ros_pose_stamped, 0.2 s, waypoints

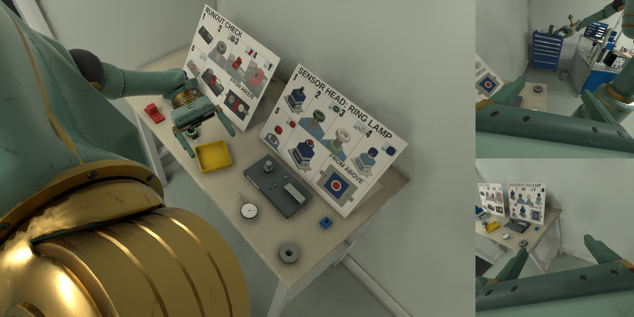R 242 -503 1155, 82 38 -43, 45 -89 8, 110. L 371 124 1139, -19 -96 -22, -98 20 -4, 110. Base. Camera 33 -310 1827, 41 41 -81, 71 -70 0
right_pose: {position: {x: 0.2425, y: -0.5027, z: 1.1548}, orientation: {x: -0.817, y: -0.218, z: -0.526, w: 0.091}}
right_gripper: {position: 0.1100}
left_pose: {position: {x: 0.3715, y: 0.1236, z: 1.1386}, orientation: {x: 0.484, y: -0.612, z: 0.407, w: 0.475}}
left_gripper: {position: 0.1100}
base: {forward: 0.0000, left: 0.0000, turn_left: 0.000}

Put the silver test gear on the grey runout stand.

right_pose: {position: {x: 0.2423, y: -0.5015, z: 1.1554}, orientation: {x: -0.817, y: -0.218, z: -0.526, w: 0.090}}
left_pose: {position: {x: 0.3714, y: 0.1248, z: 1.1385}, orientation: {x: 0.484, y: -0.612, z: 0.407, w: 0.475}}
base: {forward: 0.0000, left: -0.0002, turn_left: -0.001}
